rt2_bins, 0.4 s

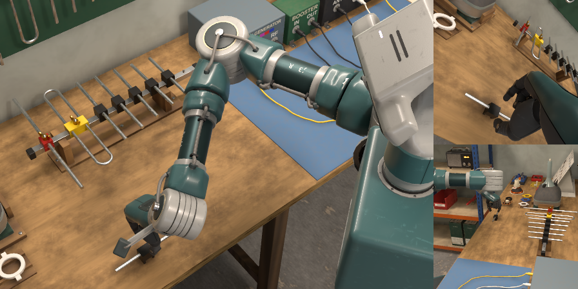R 467 -12 65, 1 0 -100, 82 -57 0, 22, tips 15 21 124, 15 72 125, 6 43 74, -10 40 66, -21 39 60. Base. Camera 145 559 1086, 19 -63 -76, -96 -30 0

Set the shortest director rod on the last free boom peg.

0 132 126 106 128 128 131 196 128 128 128 128 128 128 128 128 128 128 128 128 128 128 128 128 128 128
